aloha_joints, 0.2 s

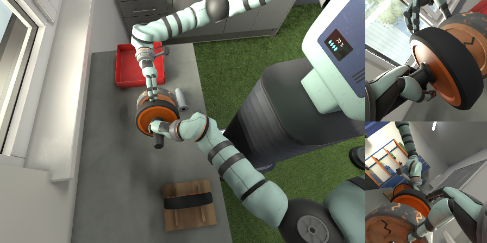R joints 44 35 -30 58 150 -85 -64, 537 -138 1019, 6 64 -77, 6 77 64, 81, tips 12 -9 104, 18 87 105, 4 88 105. L joints 67 27 -84 83 26 -55 90, 564 -16 954, 34 -5 -94, -84 44 -32, 0, tips 16 -29 105, 17 -34 77, 4 -26 65. Torso joints 365. Base. Camera 509 190 1521, -8 -38 -92, -97 23 -1
[1.168, 0.477, -1.458, 1.447, 0.456, -0.958, 1.563, 0.00, 0.016, -0.029, 0.105, 0.017, -0.034, 0.077, 0.004, -0.026, 0.065, 0.773, 0.616, -0.523, 1.009, 2.624, -1.476, -1.119, 1.00, 0.012, -0.009, 0.104, 0.018, 0.087, 0.105, 0.004, 0.088, 0.105, 0.365, 0.000, 0.000, 0.000]

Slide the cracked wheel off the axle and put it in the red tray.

[1.141, 0.491, -1.436, 1.453, 0.412, -0.904, 1.590, 0.00, 0.016, -0.032, 0.105, 0.017, -0.034, 0.075, 0.005, -0.027, 0.056, 0.778, 0.622, -0.517, 1.059, 2.534, -1.457, -1.049, 1.00, 0.013, -0.008, 0.104, 0.018, 0.087, 0.105, 0.004, 0.085, 0.105, 0.366, 0.000, 0.000, 0.000]
